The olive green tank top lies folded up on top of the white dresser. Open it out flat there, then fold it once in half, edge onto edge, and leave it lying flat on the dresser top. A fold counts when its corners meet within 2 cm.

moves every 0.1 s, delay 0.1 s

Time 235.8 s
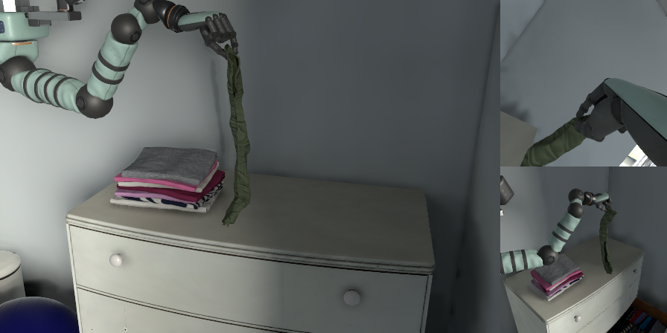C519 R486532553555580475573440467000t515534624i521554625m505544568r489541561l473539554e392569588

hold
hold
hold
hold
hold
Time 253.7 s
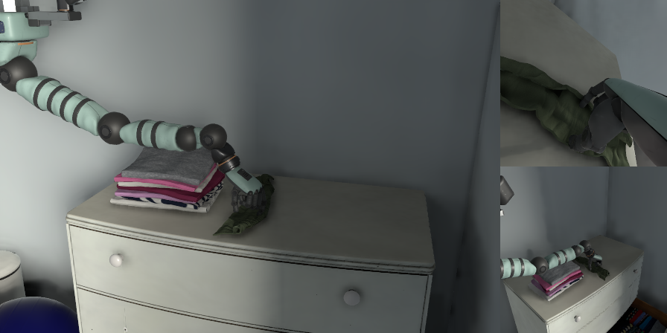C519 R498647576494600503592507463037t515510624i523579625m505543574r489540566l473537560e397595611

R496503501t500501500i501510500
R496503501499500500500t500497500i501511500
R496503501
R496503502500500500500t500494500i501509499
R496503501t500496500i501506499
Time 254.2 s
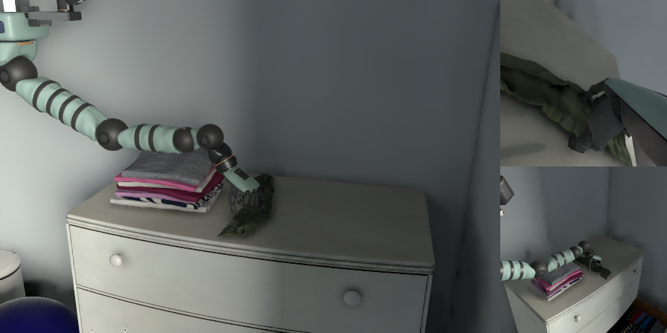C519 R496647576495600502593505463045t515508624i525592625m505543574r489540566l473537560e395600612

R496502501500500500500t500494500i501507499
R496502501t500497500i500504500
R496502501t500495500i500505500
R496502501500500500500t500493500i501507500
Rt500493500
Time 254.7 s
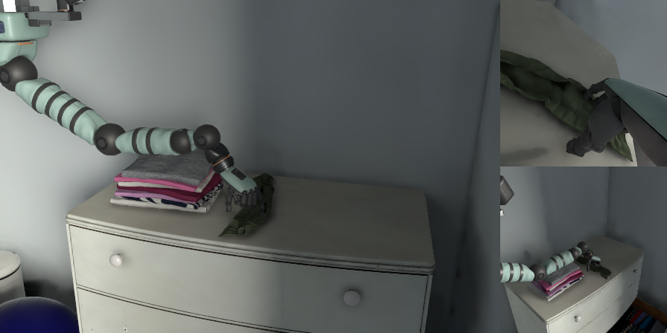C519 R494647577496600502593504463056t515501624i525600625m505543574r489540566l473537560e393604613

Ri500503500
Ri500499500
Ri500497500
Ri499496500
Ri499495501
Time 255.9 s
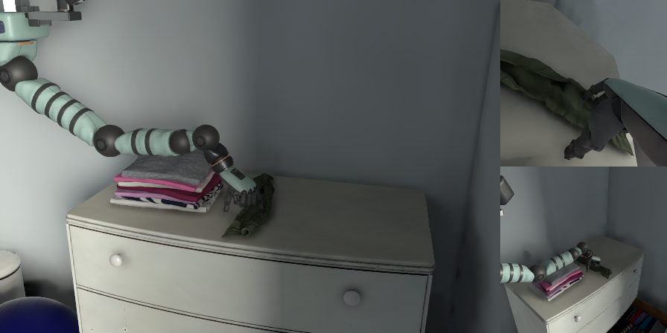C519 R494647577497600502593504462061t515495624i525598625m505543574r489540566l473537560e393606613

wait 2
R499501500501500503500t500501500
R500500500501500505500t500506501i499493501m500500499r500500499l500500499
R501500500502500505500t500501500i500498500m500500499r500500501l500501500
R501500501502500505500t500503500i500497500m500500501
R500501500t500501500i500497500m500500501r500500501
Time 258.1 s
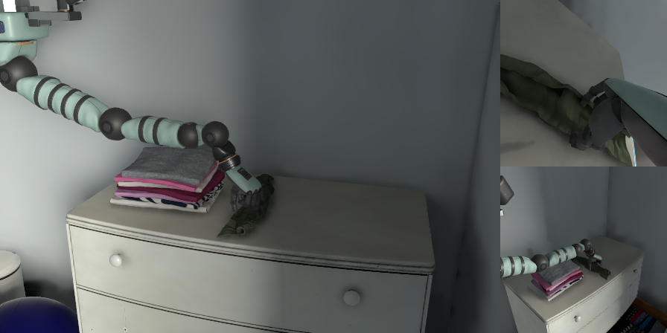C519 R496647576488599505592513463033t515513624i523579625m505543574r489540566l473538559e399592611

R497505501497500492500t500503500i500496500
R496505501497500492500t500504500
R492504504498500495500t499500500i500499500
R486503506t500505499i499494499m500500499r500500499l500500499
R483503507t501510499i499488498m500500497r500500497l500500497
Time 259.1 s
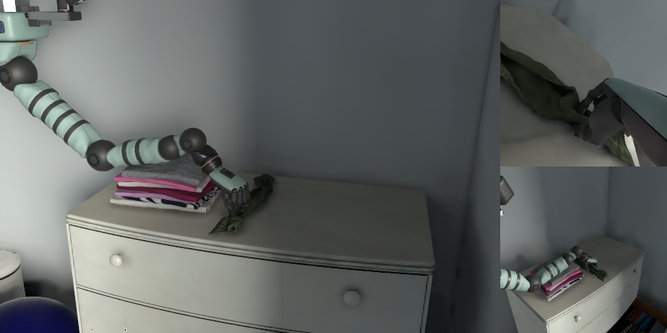C519 R489648579508600497592491462006t516531622i522560623m505544570r489540562l473538556e384620618

R504499498500500500500t499487502i501514503m500500504r500500504l500500504
R503500499501500501500t499493502i500507502m500500504
R503501499t499491501i500506501
R503501499500500501500t500495501i500501500
R502502500t500493500i501504500
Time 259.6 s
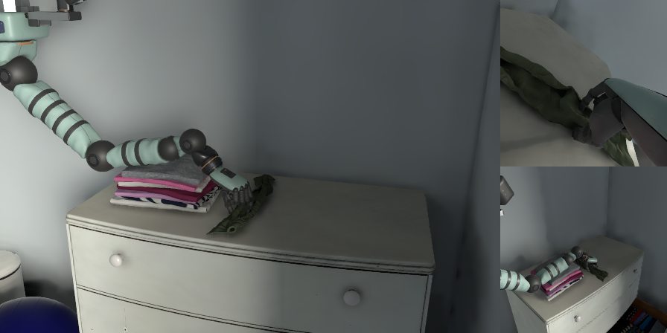C519 R491647579510599497592490462021t515521624i523571626m505543574r489540566l473538559e385619617

R503502499500500501500t500496500i500501500
R503502499t500494500i500503500
R503502500500500501500i500501500
R502502500t500494500i500505500
R502501499t500496500i500502500
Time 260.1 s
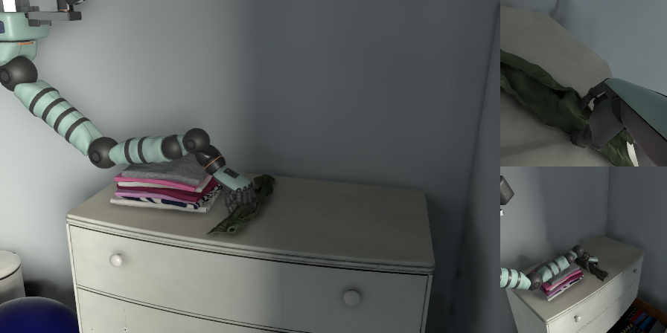C519 R493647578507600497592492462029t515515624i523575626m505543574r489540566l473538559e387616616

R502501499500500500500t500494500i500505500
R503501499t500496500i500502500
R503501500500500500500t501493500i501505500
R503502500t501496500i500502500
R503501499t501494500i500505500
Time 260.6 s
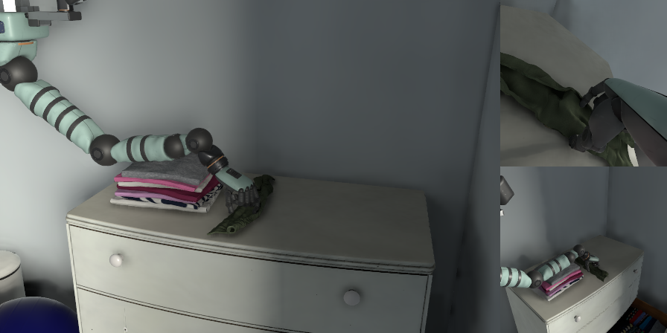C519 R494647578507600497592493462037t514509624i523580626m505543574r489540566l473538559e389613616

R502501499501500500500t501492500i501507500
R501502500t501489499i501510500
R501501500500500500500t501486499i501511500
Rt501485498i501511500
Rt501489498
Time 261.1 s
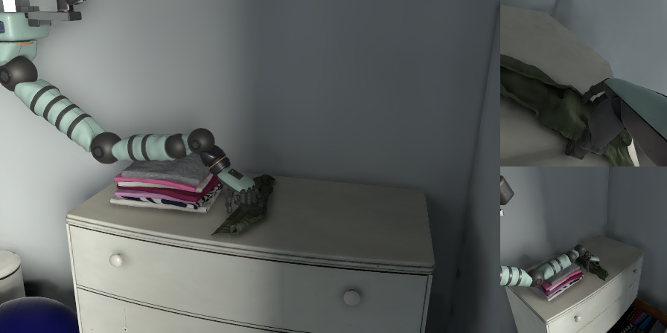C519 R495648578506600498592494462056t515496624i525591626m505543574r489540566l473538559e390612615

Rt499501501
Rt499506502
R500500500t499507502
R500498500t500505501
R500488500
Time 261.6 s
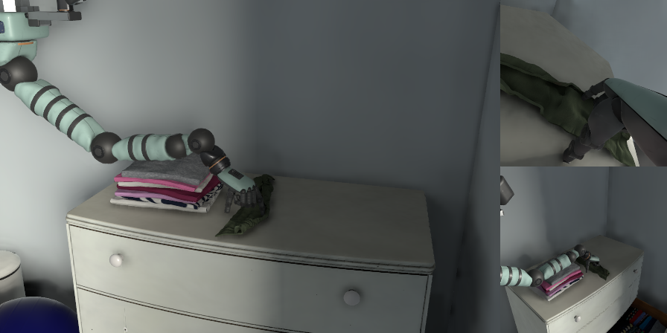C519 R495648578506600498592493462064t515492624i525598626m505543574r489540566l473538559e390612615

R500478499t500502500i500499500
R499483497t500504500i500496500
R498494494499500500500t500504500
R497500493t500504500i500496500
R498500493499500499500t500504500i500496500
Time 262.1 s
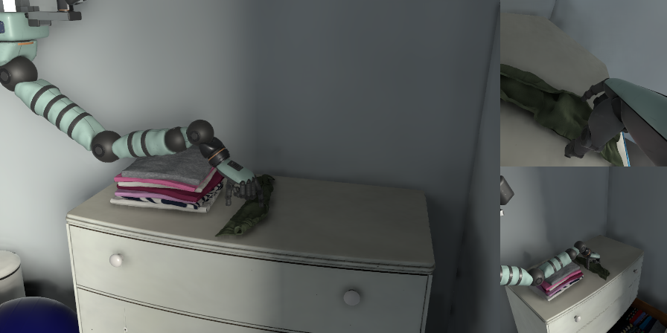C519 R495641576506600497592493462057t515498625i525595626m505543574r489540566l473538559e390610615

R498499493t500504500i500496500
R497499494499501499500t500504500i500496500
R497499493t500504500i500496500
R497501494t500504500i500496500
R498500492499500499500t500504500i500496500
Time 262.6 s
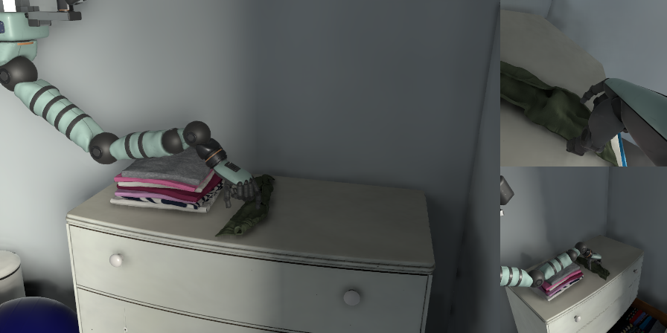C519 R493641573508600496592491462048t515504625i524589626m505543574r489540566l473538559e389612613

R498499493t500503500i500496500
R497500493t500503500i500496500
R497499493499501500500t500503500i500496500
R497499494499501499500i500496500
R498500494t499502500i499495500
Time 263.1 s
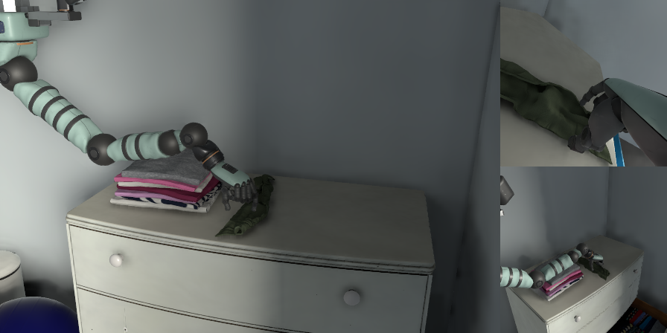C519 R492641568509599494592490461040t516508625i524583626m505543574r489540566l473538559e388612611

R497501492t499502500i499495500
R498499493499500499500t500502500i500495500
R498499494t500503500i499495500
R497500493499501500500t500503500i499494500
R498499492499501499500t500504500i499494500
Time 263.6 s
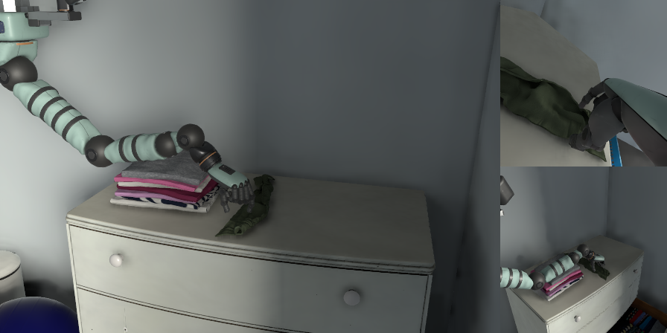C519 R491640565510599493591488461033t515511625i523575626m505543574r489540566l473538559e387613610

R498500494t500504500i499494500
R497500493t500504500i499494500
R497499493499500500500t500505500i499494500
R497499493499501499500t500505500i499493500
R497500494499501499500t500505500i499493500
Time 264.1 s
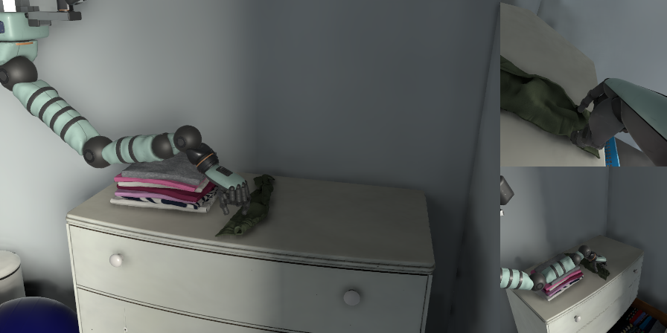C519 R489640561511599491591486461023t515517625i522566626m505543574r489540566l473538559e386613608

R498500493t500506500i499493500
R498499493499500499500t500506500i500494500
R498499493t500506500
R497501494t500506500
R498506495t500506500
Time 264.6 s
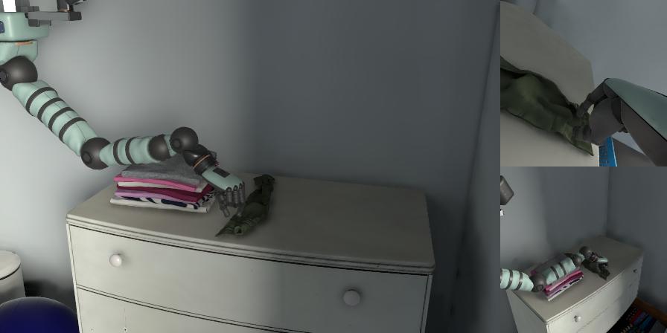C519 R488640557513599490590484460009t515526625i521556626m505543574r489540566l473538559e384614607

R499512497499501500500t500506500
R500517499t500506500
R501519500i500502500
R500513499
R501504499
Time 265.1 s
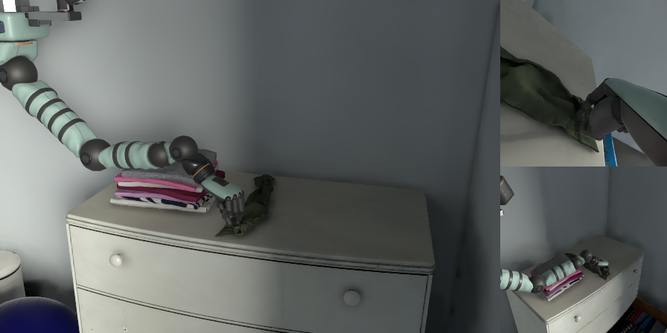C519 R488647555513599489590484459000t515534625i521556626m505543574r489540566l473538559e383615607

R502503500t500497500i501505500
R502503500t500499499i500502499
R502503500t500495499i500504499
R503503499500500499500t500497500i500501500
R503502499t500493500i500504500
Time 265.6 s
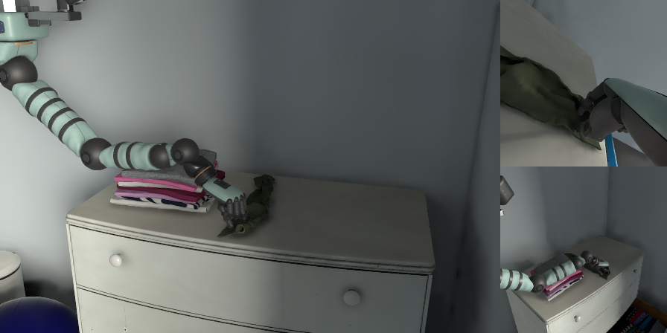C519 R489647555513599489590484459003t515534624i522560625m505543574r489540566l473538559e384614607

R502502500t500493501
R502503500t501490501i501506500
R502503500t501492501i500503500
R502503500501500501500t501489501i500505501
R502503500501500502500t501491501i500502500
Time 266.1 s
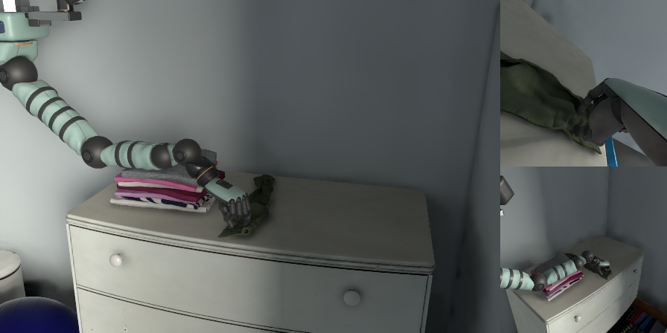C519 R491647554514598489590483459013t514527624i522566625m505543574r489540566l473538559e385612606

R502503500t502488501i501505500
R502503501501499502500t501491501i500502500
R502504500t502489500i501505500
R502504500i500503500
R501504500500501501500t501490500i500506500
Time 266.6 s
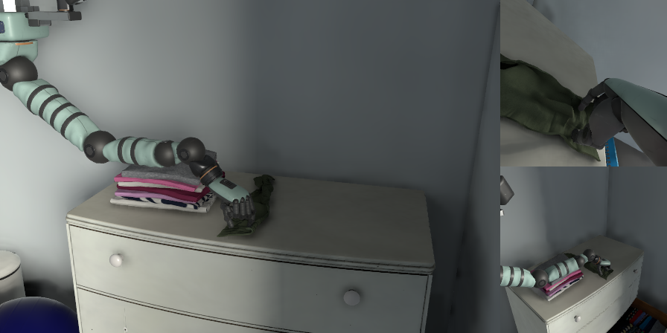C519 R492647554511599490591486460024t515518624i523571626m505543574r489540566l473538559e388608605

R501504500i500503500
R502504501501500501500t501490500i501505500
R502504501t501493500i500503500
R502504500500500501500t501490500i500506500
R501504500500500501500t501493500i500503500
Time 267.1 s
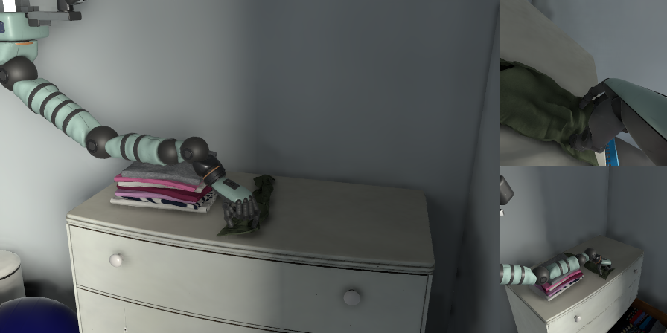C519 R494647553509599491590488459035t515510624i523577626m505543574r489540566l473538559e390604604

R502504500t501491500i501506500
R502504500501500501500t501490500i501507500
R501505501502500504500
R499505501503500507500
R495505503t500496500i500501500
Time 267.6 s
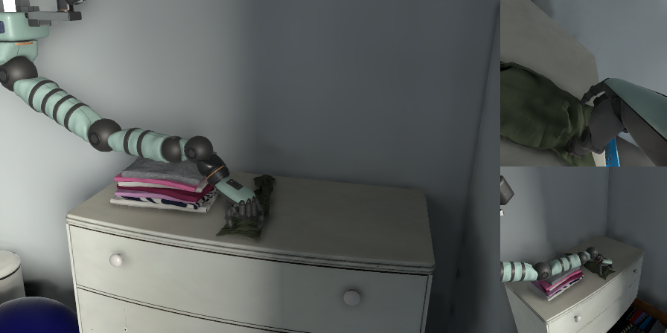C519 R495647553505600492591492459049t516501624i524586626m505543574r489540566l473538559e393597603

R490503504501500501500t500504501i500495500
R487503506t499513501i499490500m500500497r500500498l500500498
R488503505t500518500i499485499r500500497
R492503503t500515500i499488499m500500497l500500497
R496503501t500510499m500500497r500500497
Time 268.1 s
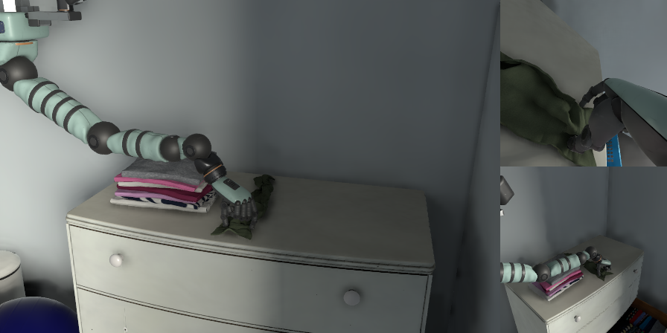C519 R491647555501600494591497459037t515509625i523578625m505543572r489540564l473538558e391602604

Rt500507499i500497500m500500497r500500497l500500498
Rm500500497l500500498
Rm500500497r500501498l500500498
Rm500500499l500501499
Rm500500501r500501501
R499501500m500500502r500500502l500500501
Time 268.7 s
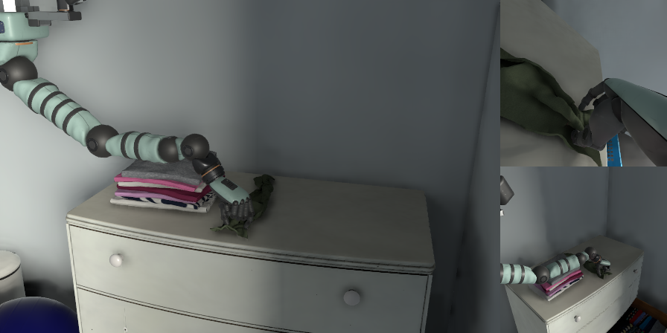C519 R490648555501600495591497459024t515518624i523571625m505544567r488541560l473539554e390603604

R499496500t500498501i500504501m500500503r500499503l500499502
R500490500t500492501i501511501m500500504r500499504l500499504
R501481500t500488501i501515501m500500505r500499504l500499504
R501476502t500501500i500501500r500500503
R502478512501499499500t500502500i500499500
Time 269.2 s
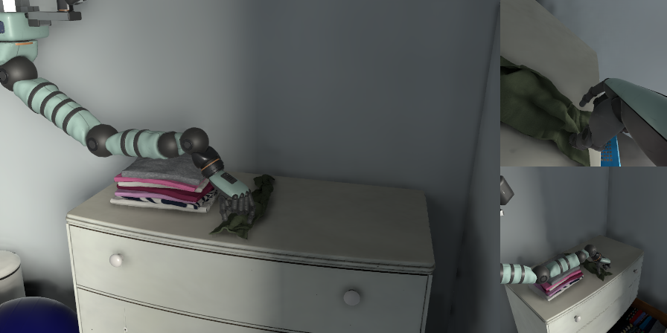C519 R490642555501600494591496459038t515510625i524583626m505543573r489540565l473537559e390603604

R503483522502498498500i500500499
R504486527502498497500t500504500i500500499
R505488528502499497500t500504500i500496500
R506491529501499498500i499494500
R508493529501498499500t500505499i499494500
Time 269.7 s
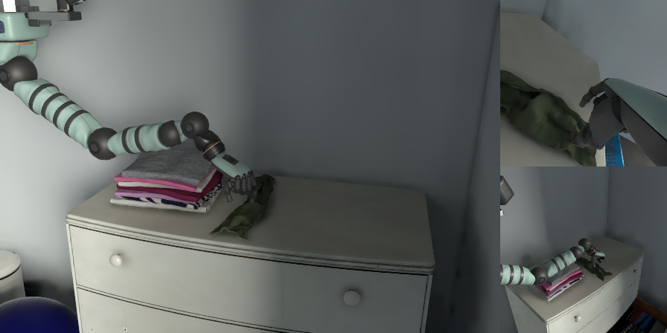C519 R492633568506600497592493461029t515517625i523578626m505543574r489540566l473537559e390606608

R509495530500498500500t500504500i499495500
R509496530t500505500i499494500
R509497531500498500500t500507500
R508497527t500504500i499495500
R504498516t500504500i500495500
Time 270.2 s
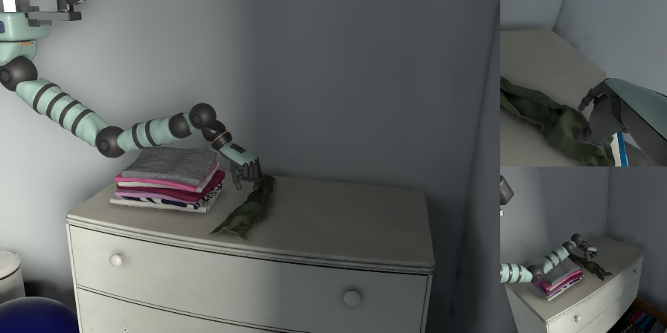C519 R497630584507600498593493464017t515524624i522569626m505543574r489540566l473537559e393608618

Rt500504500i500495500
R500500500t501504499i500496499
Rt500501500i500499500
Rt500501500i500499500
R501502502t500499500i500501500
